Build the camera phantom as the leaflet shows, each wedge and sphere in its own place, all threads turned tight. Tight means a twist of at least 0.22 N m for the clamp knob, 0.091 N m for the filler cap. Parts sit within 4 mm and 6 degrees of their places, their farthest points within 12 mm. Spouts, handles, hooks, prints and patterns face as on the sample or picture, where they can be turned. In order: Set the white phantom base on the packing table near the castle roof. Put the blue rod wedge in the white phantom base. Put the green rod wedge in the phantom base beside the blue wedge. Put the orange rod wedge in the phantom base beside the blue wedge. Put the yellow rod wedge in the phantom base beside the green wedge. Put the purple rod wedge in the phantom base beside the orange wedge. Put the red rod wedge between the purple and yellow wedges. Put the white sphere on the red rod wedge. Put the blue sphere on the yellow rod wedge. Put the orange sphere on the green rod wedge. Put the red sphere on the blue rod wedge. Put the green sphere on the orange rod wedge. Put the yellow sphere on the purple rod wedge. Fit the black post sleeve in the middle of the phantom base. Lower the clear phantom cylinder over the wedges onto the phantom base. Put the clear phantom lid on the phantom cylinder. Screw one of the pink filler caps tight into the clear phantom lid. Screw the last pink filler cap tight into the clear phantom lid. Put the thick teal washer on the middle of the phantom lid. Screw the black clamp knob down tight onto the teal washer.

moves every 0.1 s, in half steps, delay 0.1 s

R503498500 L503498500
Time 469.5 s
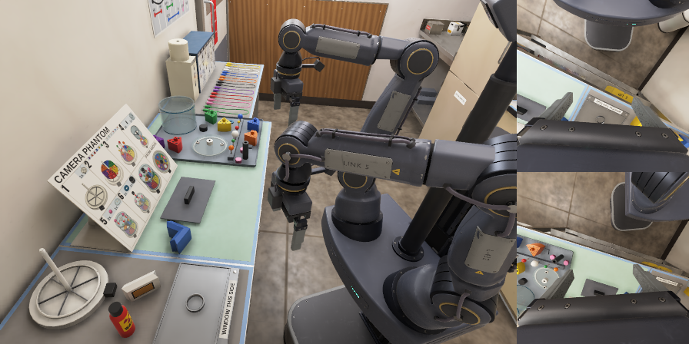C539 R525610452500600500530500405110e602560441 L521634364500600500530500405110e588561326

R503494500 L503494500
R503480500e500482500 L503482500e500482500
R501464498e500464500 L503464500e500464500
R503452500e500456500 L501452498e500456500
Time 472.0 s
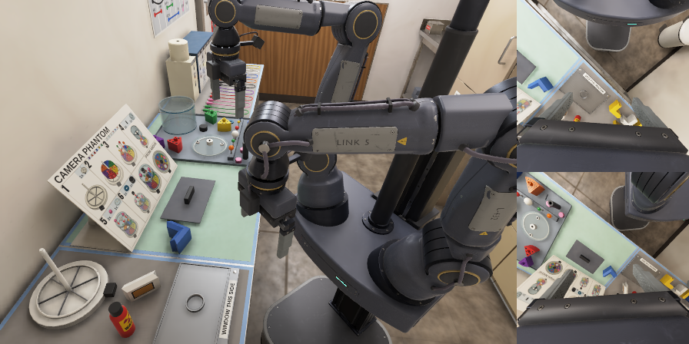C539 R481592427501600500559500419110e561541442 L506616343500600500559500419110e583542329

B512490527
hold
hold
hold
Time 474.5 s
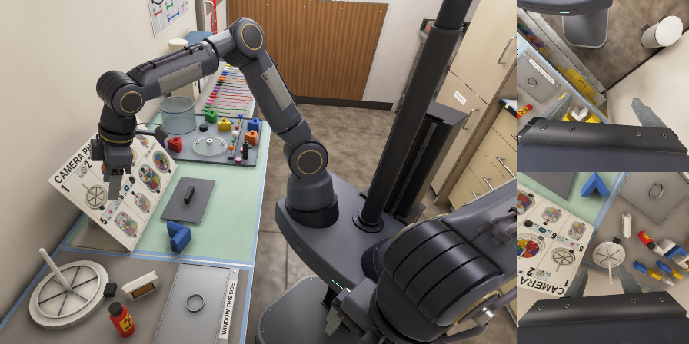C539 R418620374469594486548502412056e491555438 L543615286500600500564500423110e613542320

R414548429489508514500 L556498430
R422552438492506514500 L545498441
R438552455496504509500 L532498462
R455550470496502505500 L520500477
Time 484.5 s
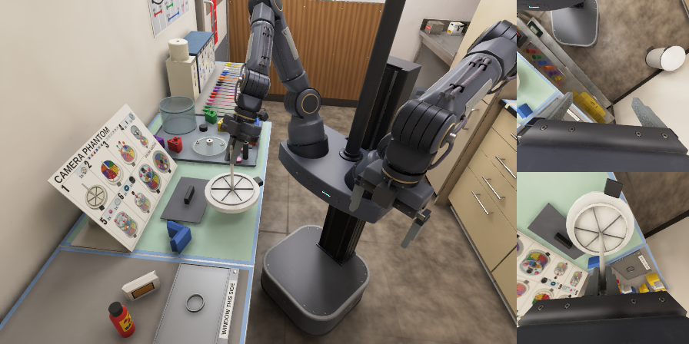C539 R485636427471588463578500438010e509548518 L566616350500600500564500423110e623543402

hold
hold
hold
hold
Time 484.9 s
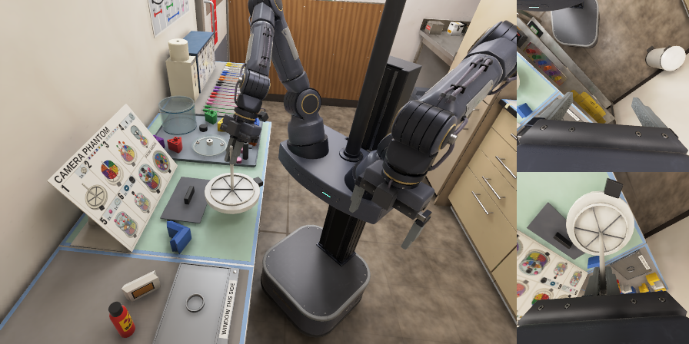C539 R485636427471588463578500438010e509548518 L566615350500600500564500423110e623543402

R503504502
R504516501
R506534499
R506548499
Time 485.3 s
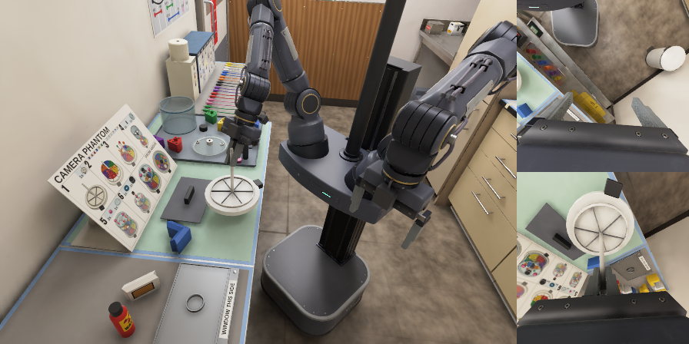C539 R485641427470588463578500438010e507549516 L566615350500600500564500423110e623543402

R504554501
R505550504
R505538504
R506524502
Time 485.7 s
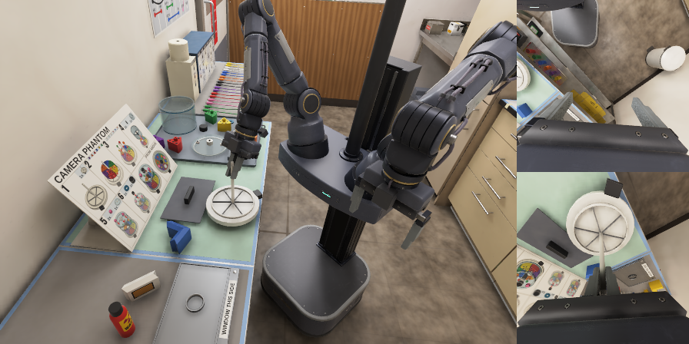C539 R485652427470588463578500438010e501552510 L566615350500600500564500423110e623543402

R503514502
R502510504
hold
R503498502
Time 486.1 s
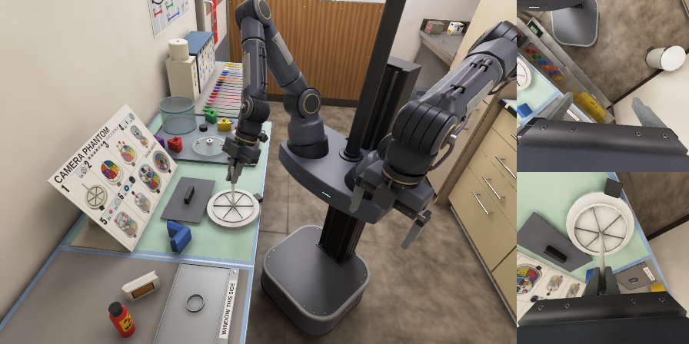C539 R485655427471588463578500438010e500553508 L566615350500600500564500423110e623543402

hold
hold
R502502501500500500526
hold
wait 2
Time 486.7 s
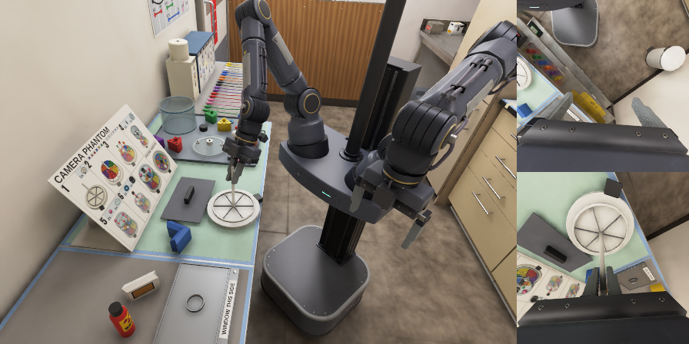C539 R485655427471588463578500438021e500553508 L566615350500600500564500423110e623543402

hold
hold
R502498501
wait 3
R500488503
